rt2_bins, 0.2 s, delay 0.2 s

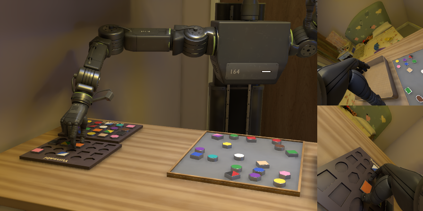R 436 -602 23, 0 0 -100, 93 -37 0, 21, tips 12 16 105, 13 63 105, 5 37 56, -8 34 50, -18 34 45. L 510 55 373, 0 0 -100, -100 0 0, 81, tips 13 10 103, 18 -89 104, 3 -90 105, -11 -90 102, -24 -88 86. Base. Camera 1631 -427 415, -97 5 -23, 5 100 1

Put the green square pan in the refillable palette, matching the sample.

0 128 129 137 128 128 128 185 128 126 128 128 130 128 128 128 131 128 128 130 128 128 129 128 128 128 128 128 128 0 128 128 128 128 128 128 128 128 128 128 128 128 128 128 128 128 128 128
